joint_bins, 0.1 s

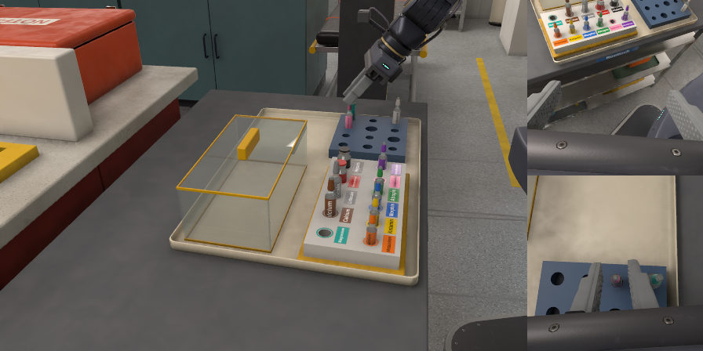R joints 16 13 8 126 86 -21 85, 470 -313 899, 59 -16 -79, -26 -97 1, 26. L joints -11 -36 -19 125 13 65 116, 273 217 1082, 44 -61 -66, -77 -63 7, 110. Torso joints 448. Camera 745 650 1287, -7 -86 -51, -99 11 -4

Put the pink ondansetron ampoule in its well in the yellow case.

132 136 130 130 103 125 152 60 128 128 128 128 128 128 128 255 128
